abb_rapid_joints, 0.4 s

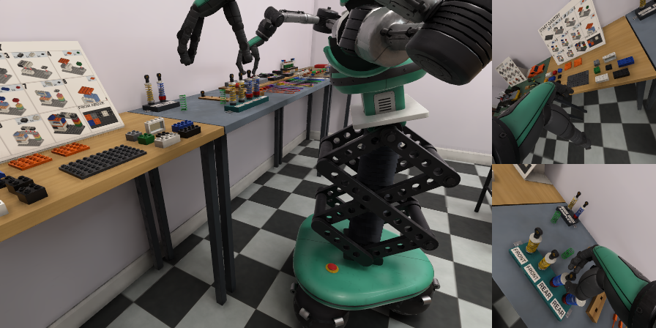R joints 138 66 -110 130 76 -70 59, 486 -172 936, -1 -1 -100, 99 14 -1, 24, tips 15 27 124, 24 66 125, 6 67 125, -10 41 63, -22 40 56. L joints 120 114 -68 130 92 -89 27, 362 431 1021, -1 -1 -100, -98 -19 1, 96, tips 15 12 123, 21 -106 124, 4 -106 125, -13 -107 122, -28 -104 102. Torso joints 149. Base. Camera 139 951 1042, 29 -87 -41, -95 -30 -3
T_ROB_R: MoveAbsJ [137.8,66.1,-109.9,130.5,75.9,-69.7,59.3], vmax, fine, tool0;
T_ROB_R: g_MoveTo 24.1;
T_ROB_R: Set_thumb [15.2,27.4,124.1];
T_ROB_R: Set_index [24.2,66.4,125.5];
T_ROB_R: Set_middle [6.4,66.6,125.2];
T_ROB_R: Set_ring [-10.0,41.0,63.3];
T_ROB_R: Set_little [-21.8,40.0,56.4];
T_ROB_L: MoveAbsJ [119.6,113.9,-68.3,130.2,92.0,-88.6,27.2], vmax, fine, tool0;
T_ROB_L: g_MoveTo 96.0;
T_ROB_L: Set_thumb [15.1,12.0,123.1];
T_ROB_L: Set_index [21.1,-105.7,124.2];
T_ROB_L: Set_middle [4.0,-106.2,125.3];
T_ROB_L: Set_ring [-12.5,-106.9,121.6];
T_ROB_L: Set_little [-28.1,-104.4,102.2];
Set_torso [149.0];
Set_base [0.0,0.0,0.0];

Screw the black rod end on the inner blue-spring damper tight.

T_ROB_R: MoveAbsJ [131.1,70.9,-105.7,118.7,108.0,-57.7,-10.2], vmax, fine, tool0;
T_ROB_R: g_MoveTo 24.2;
T_ROB_R: Set_thumb [15.3,27.2,124.1];
T_ROB_R: Set_index [24.2,66.5,125.5];
T_ROB_R: Set_middle [6.4,66.7,125.2];
T_ROB_R: Set_ring [-9.9,40.7,64.7];
T_ROB_R: Set_little [-21.8,39.6,59.5];
T_ROB_L: MoveAbsJ [119.6,113.8,-68.1,130.2,92.1,-88.7,27.2], vmax, fine, tool0;
Set_base [0.0,0.1,0.0];
